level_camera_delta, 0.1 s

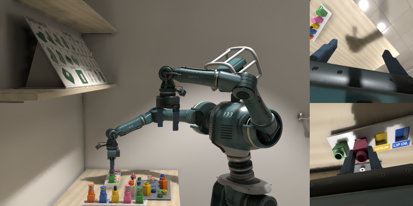R -246 538 2058, 0 100 1, -5 -1 100, 30. L 51 196 1434, 0 100 0, 48 0 -88, 110. Base. Camera 1485, 0 7 100, 100 0 0

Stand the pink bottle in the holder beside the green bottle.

R500504500500500500495 L500500500 B500500500
